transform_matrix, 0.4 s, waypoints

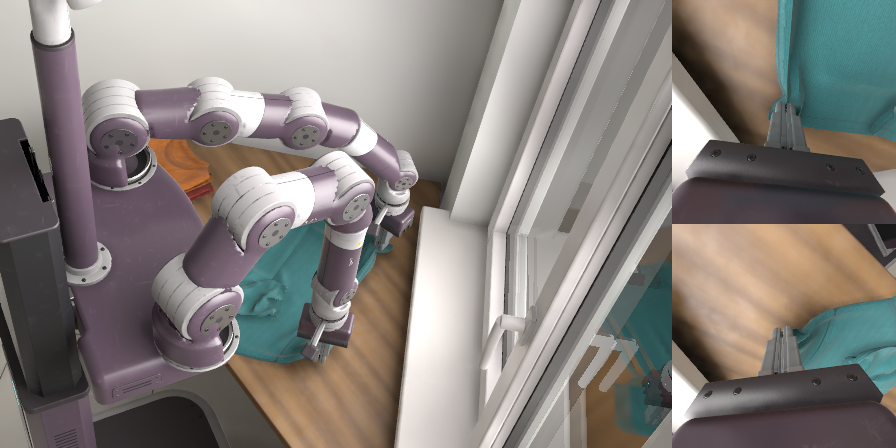R 335 -131 52, -1 0 -100, -80 60 0, 3. L 585 82 33, 1 0 -100, -44 90 0, 1. Base. Camera -235 -942 1604, 36 53 -76, 89 -44 12
right matrix: -0.599 -0.801 -0.007 0.335 -0.801 0.599 -0.002 -0.131 0.006 0.005 -1.000 0.052; gripper: 0.003
left matrix: -0.896 -0.444 0.005 0.585 -0.444 0.896 0.000 0.082 -0.005 -0.003 -1.000 0.033; gripper: 0.001
base: 0.000 0.000 0.000

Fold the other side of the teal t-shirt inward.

right matrix: -0.624 -0.781 -0.010 0.333 -0.781 0.624 -0.010 -0.125 0.014 0.002 -1.000 0.065; gripper: 0.001
left matrix: -0.896 -0.444 0.011 0.583 -0.444 0.896 -0.010 0.085 -0.006 -0.014 -1.000 0.037; gripper: 0.002
base: 0.000 0.000 -0.001
